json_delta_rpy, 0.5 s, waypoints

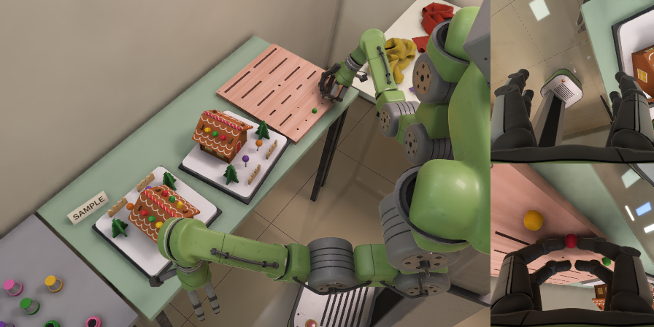R 369 -488 8, 41 22 -88, -47 88 0, 13, tips 18 -16 130, 18 13 129, -18 11 128, -18 -9 128. L 460 336 136, 0 0 -100, 74 -67 0, 126, tips 18 74 147, 18 -74 147, -18 -74 147, -18 74 147. Base. Camera 236 586 1100, 21 -52 -83, -92 -38 0

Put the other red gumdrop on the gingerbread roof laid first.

{"right": {"position": {"x": -0.3, "y": -0.5, "z": 6.9}, "grip": 0.00, "thumb": {"thumb_x": 0.0, "thumb_y": 2.9, "thumb_z": -1.1}, "index": {"index_x": 0.0, "index_y": -4.0, "index_z": -1.0}, "middle": {"middle_x": 0.0, "middle_y": -1.4, "middle_z": 0.1}, "ring": {"ring_x": 0.0, "ring_y": 1.4, "ring_z": 0.1}}, "left": {"position": {"x": 0.0, "y": 0.2, "z": -0.1}}}
